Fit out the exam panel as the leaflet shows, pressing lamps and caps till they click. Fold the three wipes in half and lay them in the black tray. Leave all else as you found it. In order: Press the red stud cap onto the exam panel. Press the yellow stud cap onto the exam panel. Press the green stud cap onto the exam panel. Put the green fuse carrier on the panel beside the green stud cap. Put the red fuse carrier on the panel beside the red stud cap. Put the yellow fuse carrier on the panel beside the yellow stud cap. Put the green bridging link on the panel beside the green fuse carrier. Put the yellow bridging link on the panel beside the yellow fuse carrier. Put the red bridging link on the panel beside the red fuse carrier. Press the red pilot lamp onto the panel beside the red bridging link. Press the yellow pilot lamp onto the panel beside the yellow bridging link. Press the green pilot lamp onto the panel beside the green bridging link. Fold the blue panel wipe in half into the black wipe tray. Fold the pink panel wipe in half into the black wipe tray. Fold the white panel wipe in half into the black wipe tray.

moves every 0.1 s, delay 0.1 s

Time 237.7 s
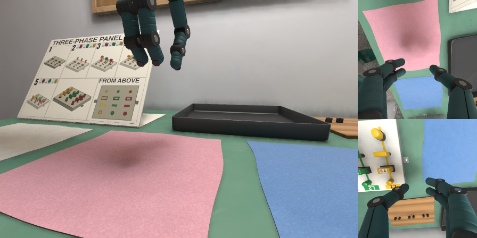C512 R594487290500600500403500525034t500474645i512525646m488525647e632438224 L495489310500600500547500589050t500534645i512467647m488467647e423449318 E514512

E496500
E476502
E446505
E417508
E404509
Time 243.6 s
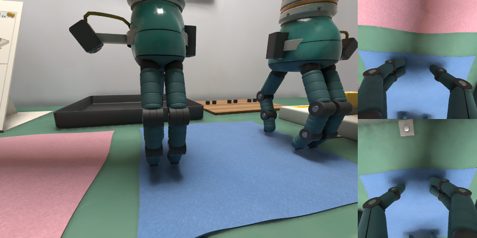C514 R540521311500600500522500402050t500466645i512533646m488533647e612443298 L495520301500600500478500598050t500534645i512467647m488467647e420462293 E486514

R500502500 L500503500
R500502500 L500503500
R500502500 L500503500
R500503501 Lm500499500
L500503500
Ri500501501
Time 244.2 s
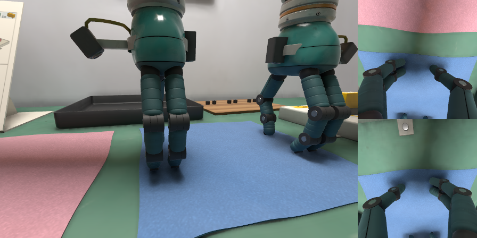C514 R540521311500600500522500402050t500466645i512533646m488533646e612444298 L495520301500600500478500598049t500534645i512467646m488468646e420463293 E486514

R500502500 Lm500498500
Li500499501
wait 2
Rt500505500i500496500m500496500 Lt500495500i500504500m500504500
hold
Rt500505500i500495500m500495500 Li500504500
Rt500505500 Lt500495500i500504500m500504500
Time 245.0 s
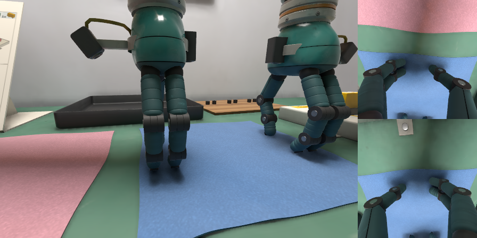C514 R540521311500600500522500402044t500470645i512531646m488531646e612444298 L495520301500600500478500598045t500531645i512469646m488469646e420463293 E486514

R500502502t500505500i500496500m500495500 Lt500495500m500504500
Rt500505500i500496500 Lt500495500i500499500
Rt500505500 Lt500495500m500504500
Rt500505500i500495500m500495500 L499502502t500495500m500505500
Rt500505500 Lt500495500m500500501
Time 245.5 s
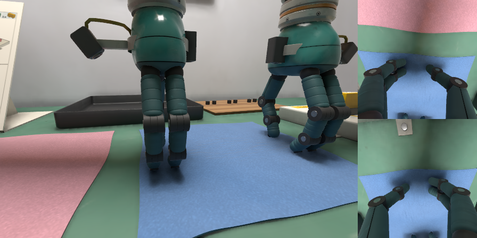C514 R541520304500600500521500402038t500476645i512531646m488531647e613443291 L496519295500600500479500598039t500526646i512469646m488469646e421462288 E486514

Rt500505500i500500501m500499500 Lt500495500
Rt500505500 Lt500495500
Rt500505500 L500503501t500495500m500501500
R500502502t500505500i500499500 Lt500495500
Rt500505500 Lt500495500
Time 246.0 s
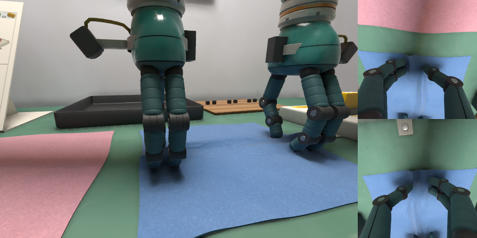C514 R540521311500600500522500402030t500484646i512532647m488530647e612444298 L495520301501600500478500598032t500518646i512468646m488469647e420463293 E486514

R500502501t500505500i500499500 Lt500494500
Rt500505500 Lm500501500
Rt500505500i500499500 Lt500493500m500501500
Rt500506500 L500503500t500493499
Rt500506500i500499500 Lt500492499
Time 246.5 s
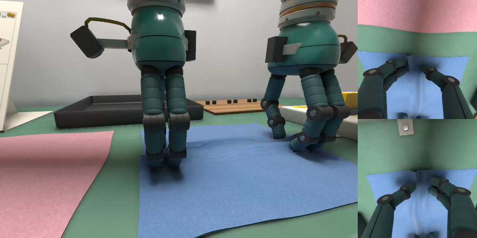C514 R540521311500600500522500402025t500489646i512533647m488530647e612443298 L495520301500600501478499598029t500515647i512468646m488468647e420463293 E486514

Rt500507499i500499500 L500503499t500492499
Rt500507499 Lt500492499
Rt500509496i500494499m500494499 Lt500493499
Rt500521488i500483496m500483496 Lt500492499
Rt500530478i500472491m500472491 Lt500492496i500504500m500506499
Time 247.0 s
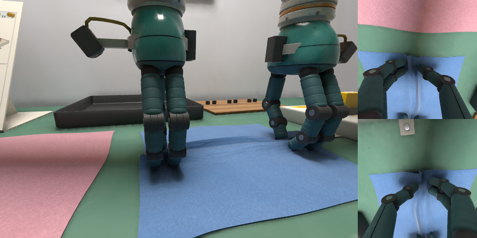C514 R540521311500600501522501402015t500497645i512531646m488528646e612444298 L495520301500600501478499598022t500507646i512468646m488468647e420463293 E486514

Rt500528478i500472490m500472490 Lt500480488i500516497m500517496
R500501500t500521484m500477491 Lt500470478i500527492m500528491
R500502501 Lt500472478i500528490m500528490
L499501500t500478484i500523492
R501503500t500521484i500479492m500477491 L499502500t500478484
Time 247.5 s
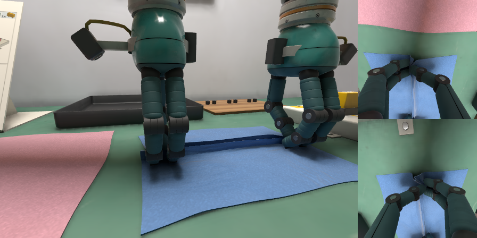C514 R540522311500600500522500402000t500509639i512520644m488519645e612444298 L495521301500600500478500598000t500493639i512478644m488479644e420463293 E486514

Ri500478492
L499503500t500478483i500523492m500524491
R501502500i500477491m500475490 Lt500478482i500524491
hold
hold
Lt500477482m500525490
L499502500i500525491
hold
L500503500
Lm500526490
hold
hold
L499502500t500477481
hold
hold
L499503500
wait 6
R500502500 L499502500
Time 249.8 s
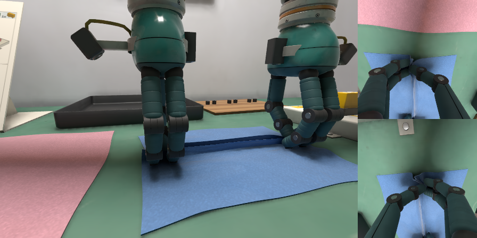C514 R540522311500600500522500402000t500509640i512520645m488519645e612444298 L495520301500600500478500598000t500492641i512478645m488478645e420463293 E486514

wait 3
R500501500 L500501500
R500499500 L501499500
R500496500 L501496500
R500493500 L501493500i500525490
R500489499 L500489500
R500486499 L500486500m500526489
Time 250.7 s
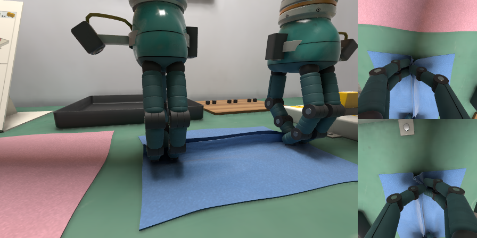C514 R540520311500600500522500402000t500509640i512520645m488519645e612443298 L495519301500600500478500598000t500492641i512478645m488479646e421462293 E486514

R500483500 L500483500
R500482500 L500481500
R500481500 L500481500
R500481500 L500481500
R500481500499500500500 L500481500
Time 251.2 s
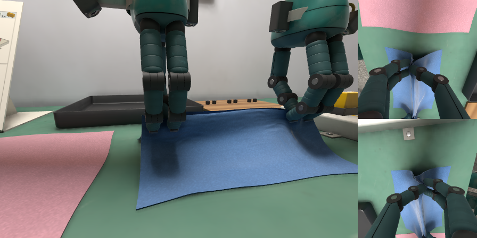C514 R540510311500600501522501402000t500509640i512520645m488519645e614441295 L495508301500600500478500598000t500492641i512478645m488479646e421456292 E486514

R500481500 L500482500
R500482500 L500481500
R500481500 L500481500
R500481500500499500500 L500481500
R500481500e500492496 L500481500
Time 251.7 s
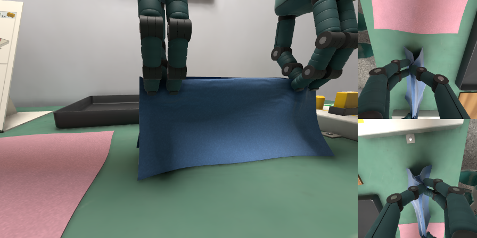C514 R540499311500600500522500402000t500509640i512520645m488519645e614438294 L495498301500600500478500598000t500492641i512478645m488479646e422450291 E486514

R499482501 L499482502
R498482503 L498482503
R495483505 L495483506
R494484507 L493484508
R492486510 L492487509e496487495
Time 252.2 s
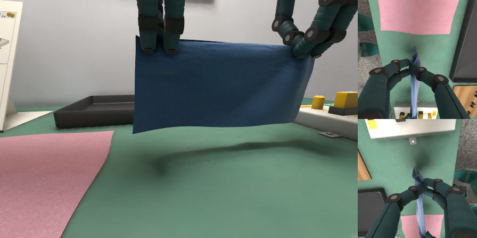C514 R539489313500600500522500402000t500509640i512520645m488519645e612435295 L494488303500600500478500598000t500492641i512478645m488479646e421445290 E486514

R491489511 L491489511e494483493
R491491511 L491491511e494487494
R491492510500500501500 L492493510
R493494508 L493495508
R496496505 L495495506
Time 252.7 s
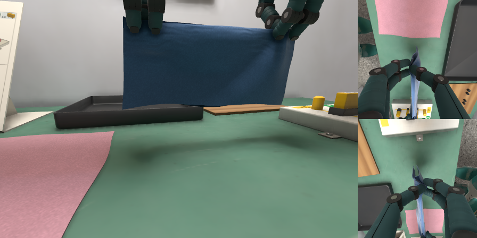C514 R534484318500600500522500402000t500509640i512520645m488519645e607433298 L489483308500600500478500598000t500492641i512478645m488479646e419440288 E486514

R497498503 L497497503
L499499501
hold
hold
hold
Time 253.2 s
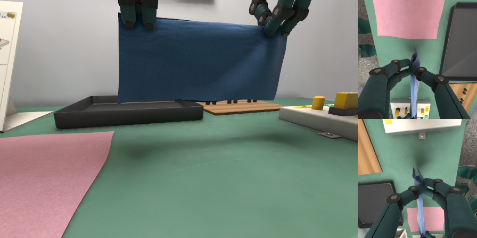C514 R533483319500600500522500402000t500509640i512520645m488519645e606432299 L488482309500600500478500598000t500492641i512478645m488479646e418440287 E486514

hold
hold
hold
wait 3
R500500501
R499500502 L499500501
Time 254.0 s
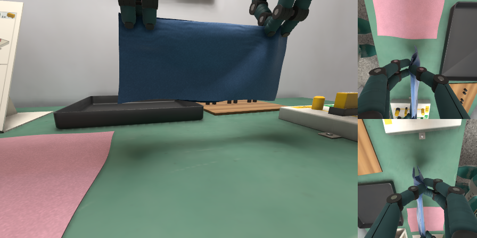C514 R533483319500600500522500402000t500509640i512520645m488519645e606432299 L488482309500600500478500598000t500492641i512478645m488479646e418440287 E486514

R498500502 L497500502
R496500503 L496500504
R495500504501500500500 L495500505501500500500
R493500506 L492500506
R491499508502500500500 L490500508502500501500
